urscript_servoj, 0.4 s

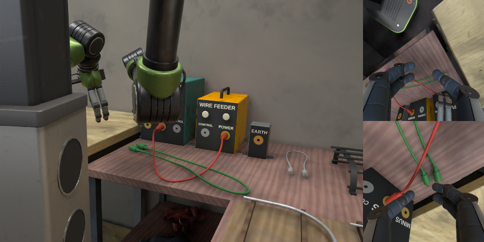R joints -19 15 93 -33 -83 -110, 608 -95 963, 16 14 -98, -64 77 1, 33, tips 0 -26 145, 12 25 147, -12 24 147. L joints -37 -3 126 -33 -95 -119, 424 22 1024, 11 -18 -98, 86 51 0, 33, tips 0 26 145, 12 -24 147, -12 -24 147. Torso joints 723. Base. Camera -425 -260 1219, 97 4 -23, 5 -100 4
servoj([-0.3232, 0.2582, 1.6277, -0.5709, -1.4407, -1.9165]) # right
rq_move(188) # right
set_thumb([0.000, -0.026, 0.145]) # right
set_index([0.012, 0.025, 0.147]) # right
set_middle([-0.012, 0.024, 0.147]) # right
servoj([-0.6507, -0.0605, 2.2066, -0.5713, -1.6525, -2.0690]) # left
rq_move(189) # left
set_thumb([0.000, 0.026, 0.145]) # left
set_index([0.012, -0.024, 0.147]) # left
set_middle([-0.012, -0.024, 0.147]) # left
set_torso([0.723])
set_base([0.000, 0.000, 0.0000])

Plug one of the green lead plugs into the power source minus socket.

servoj([-0.3247, 0.2308, 1.6616, -0.5353, -1.3899, -2.0076]) # right
rq_move(189) # right
set_index([0.012, 0.024, 0.147]) # right
set_middle([-0.012, 0.025, 0.147]) # right
set_index([0.012, -0.025, 0.146]) # left
set_middle([-0.012, -0.025, 0.146]) # left
